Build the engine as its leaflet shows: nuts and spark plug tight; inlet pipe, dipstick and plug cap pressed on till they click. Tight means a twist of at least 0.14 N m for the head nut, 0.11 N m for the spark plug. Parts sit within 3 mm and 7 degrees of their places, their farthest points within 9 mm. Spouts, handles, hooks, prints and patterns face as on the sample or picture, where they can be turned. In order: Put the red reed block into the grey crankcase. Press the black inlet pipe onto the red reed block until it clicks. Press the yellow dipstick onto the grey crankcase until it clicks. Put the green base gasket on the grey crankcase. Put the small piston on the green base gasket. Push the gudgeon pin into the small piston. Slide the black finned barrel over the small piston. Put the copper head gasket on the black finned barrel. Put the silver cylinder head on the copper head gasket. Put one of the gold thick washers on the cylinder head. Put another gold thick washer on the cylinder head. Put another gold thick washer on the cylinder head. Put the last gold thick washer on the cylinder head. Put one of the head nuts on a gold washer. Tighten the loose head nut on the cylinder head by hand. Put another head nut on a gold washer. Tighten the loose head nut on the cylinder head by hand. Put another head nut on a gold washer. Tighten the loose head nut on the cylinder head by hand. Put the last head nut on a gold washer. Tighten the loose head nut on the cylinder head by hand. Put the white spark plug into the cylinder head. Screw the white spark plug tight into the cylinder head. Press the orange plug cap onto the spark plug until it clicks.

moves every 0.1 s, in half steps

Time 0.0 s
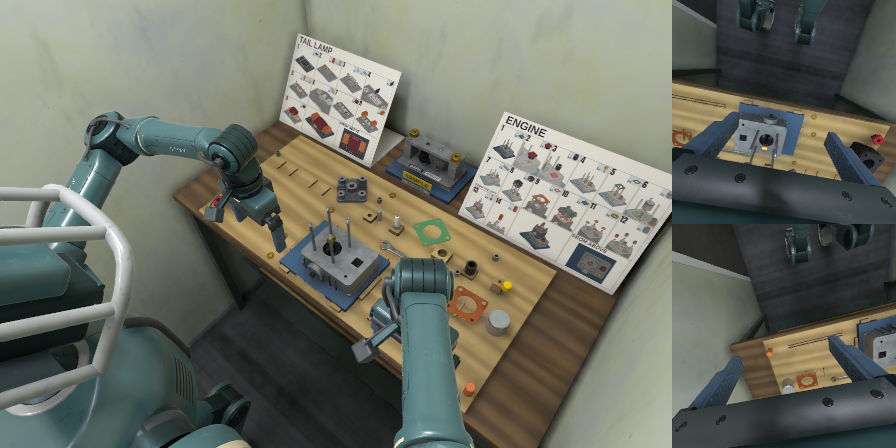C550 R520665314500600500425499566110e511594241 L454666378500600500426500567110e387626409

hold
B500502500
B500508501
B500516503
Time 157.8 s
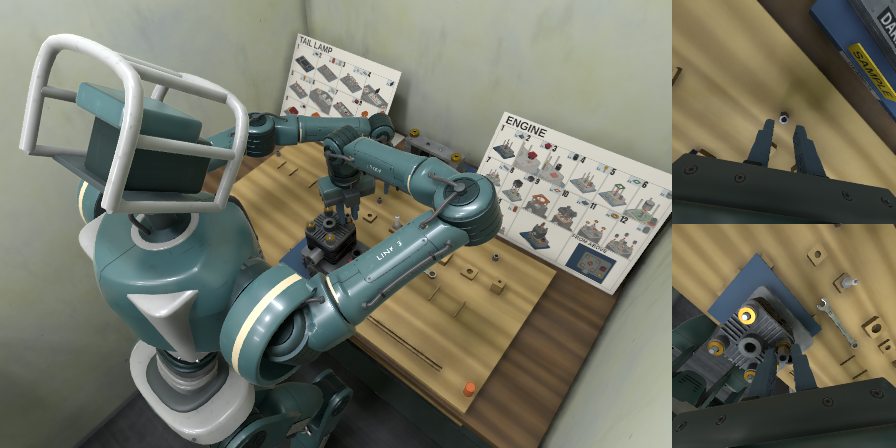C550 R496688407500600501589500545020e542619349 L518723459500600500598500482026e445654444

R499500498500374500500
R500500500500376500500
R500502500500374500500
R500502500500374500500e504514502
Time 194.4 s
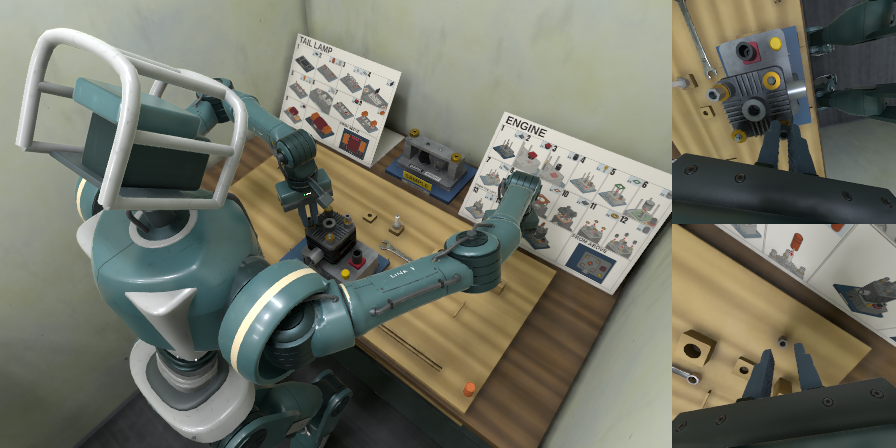C550 R588722407500600501600500507027e548646346 L475689404501600499404501471012e424641460

L499500506503622500500
L499500506502620499500
L499500506502620499500
L501502504502622499500
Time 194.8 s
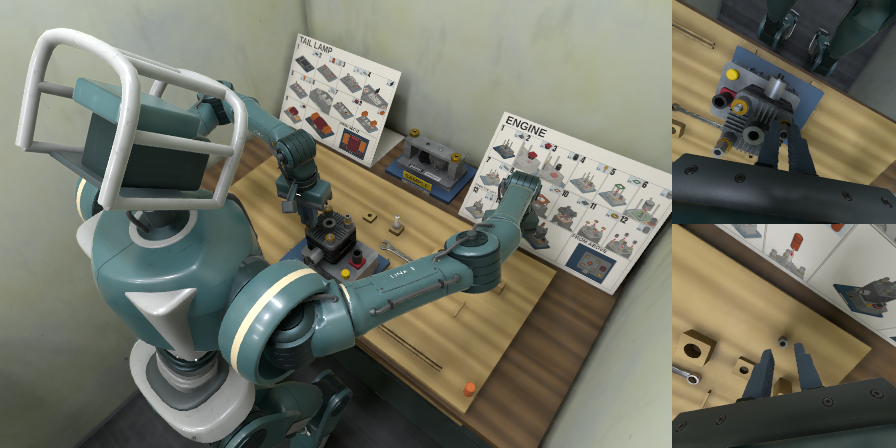C550 R588722407500600501600500507027e548646346 L474689404500600499416501554012e424643460

L502502506502620499500
L502502506502620499500
L502502506502620499500
L502502503502622499500
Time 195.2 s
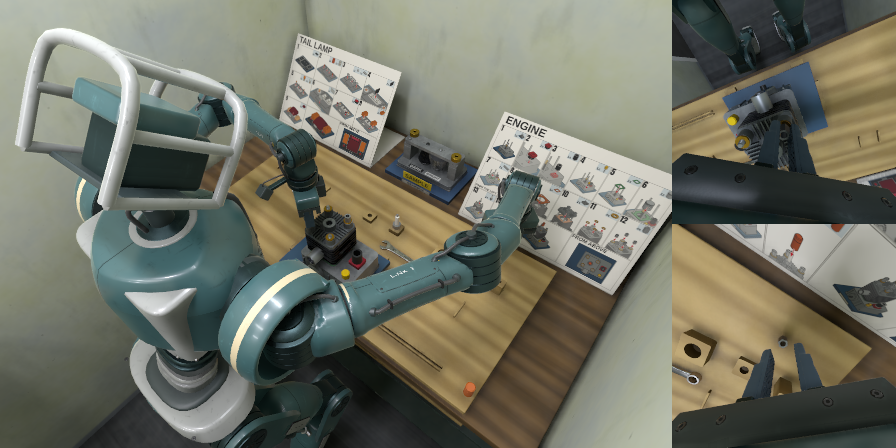C550 R588722407500600501600500507027e548646346 L474689404500600500486500599012e424644460

L502502503502620499500
L502502503500620497500
L502502503500614497500
L502502503502574499500
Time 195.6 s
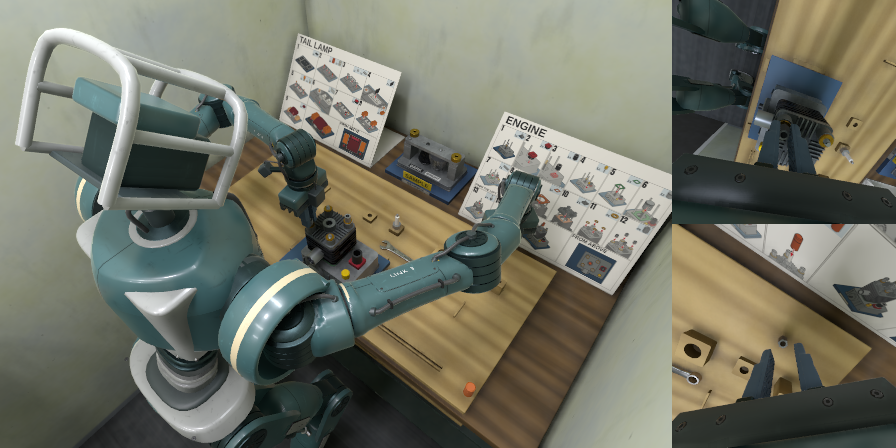C550 R588722407500600501600500507027e548646346 L474689405500600500562500579012e424645460

hold
L501500502500504500500
hold
hold
L501500502500466500510
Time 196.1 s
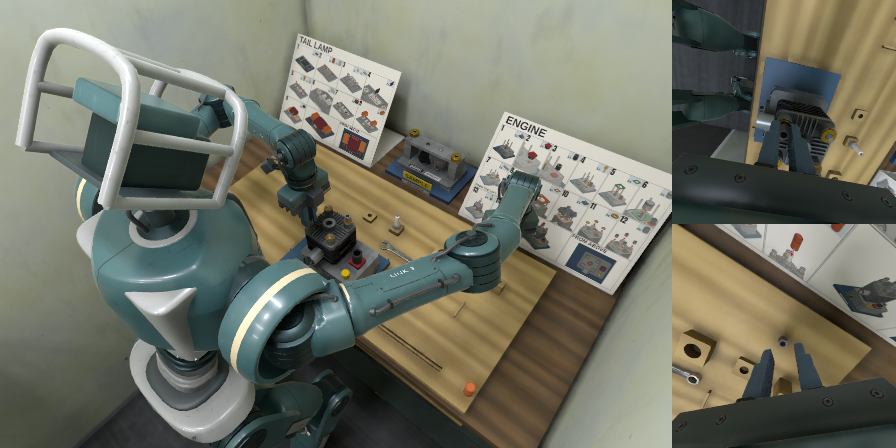C550 R588722407500600501600500507027e548646346 L474689405500600500565500576012e424645460

L501500502500428500508e500490500
L501502502500398500500
L502500499500384500500
L502500499500378500500
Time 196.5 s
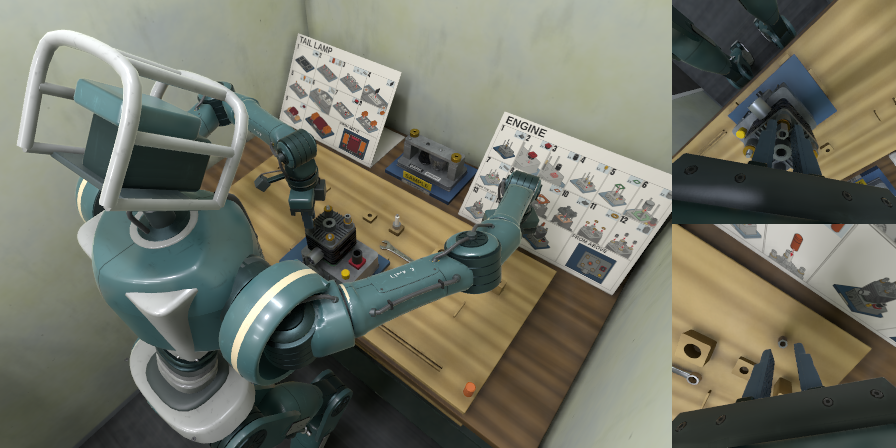C550 R588722407500600501600500507027e548647346 L475689405500600500497500600020e424643460

L500500500500374500500
L500500500500374500500
L500500500500374500500
L500500500500374500500
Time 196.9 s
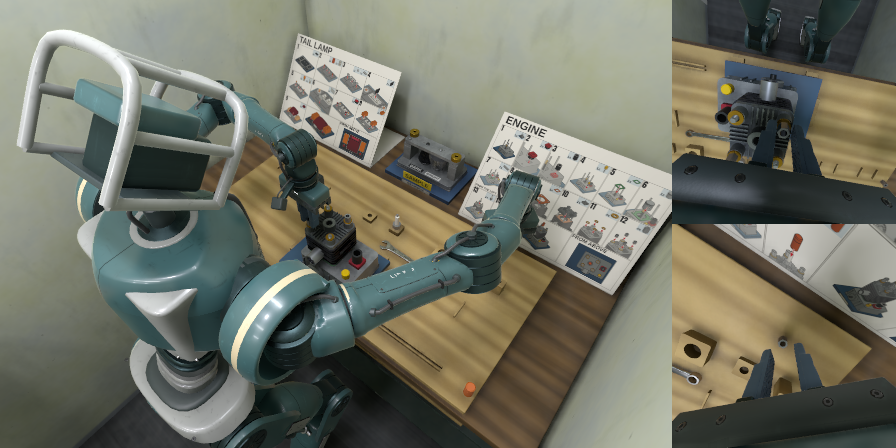C550 R588722407500600501600500507027e548647346 L475689405500600500420500560020e424643460

L500500500500374500500
L500500500500374500500
L500500500500374500500
L500500500500374500500
